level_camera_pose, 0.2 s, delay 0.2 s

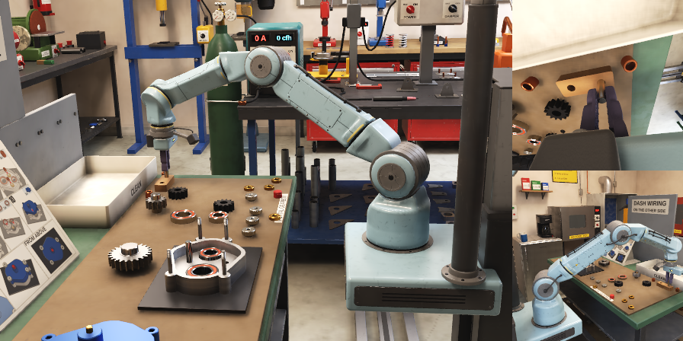R -269 500 1668, 0 100 1, 12 -1 99, 11. Base. Camera 563, -1 30 95, 100 3 0
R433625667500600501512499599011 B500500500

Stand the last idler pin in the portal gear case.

R434613663500600501512499599000
